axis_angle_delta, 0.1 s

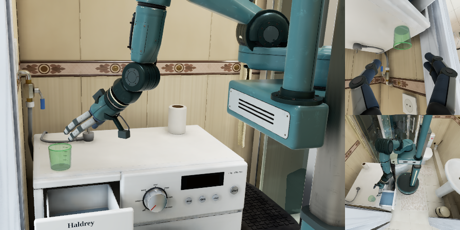R 327 489 124, 54 51 -67, -68 73 1, 80, tips 0 -48 122, 10 46 123, -10 47 123. Camera -642 590 421, 91 -32 -26, -32 -95 4

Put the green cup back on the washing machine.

position: -0.5 -0.4 0.6; rotation: -0.78 0.09 -0.62 0.2; gripper: 8.0; thumb: 0.0 0.0 0.0; index: 0.0 0.0 0.0; middle: 0.0 0.0 0.0
